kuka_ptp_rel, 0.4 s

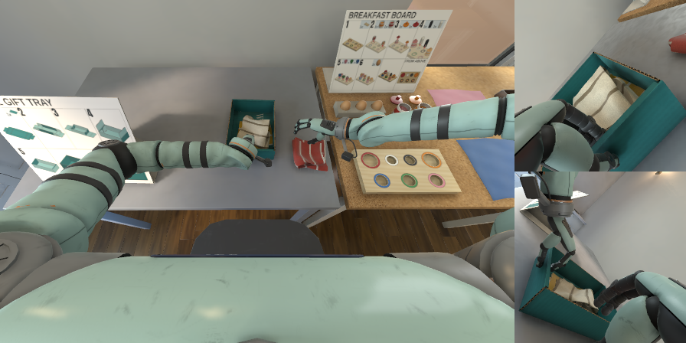R joints 81 71 -112 109 67 16 4, 459 -160 922, 20 36 -91, 46 79 41, 47, tips 13 9 105, 18 69 106, 3 69 106. L joints 55 30 -77 107 43 -99 119, 443 25 849, 9 -1 -100, -99 4 -9, 4, tips 14 -30 104, 19 -47 105, 4 -47 106. Torso joints 296. Base. Head 0 60. Camera 96 -1 1403, 43 0 -90, 0 -100 0

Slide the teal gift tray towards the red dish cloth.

R: PTP_REL {A1 0.09, A2 0.01, A3 -0.05, A4 0.00, A5 -0.04, A6 0.01, A7 0.09}
L: PTP_REL {A1 -2.19, A2 4.22, A3 -1.74, A4 7.88, A5 -1.17, A6 -1.49, A7 1.09}
L: GRIP(0.0)
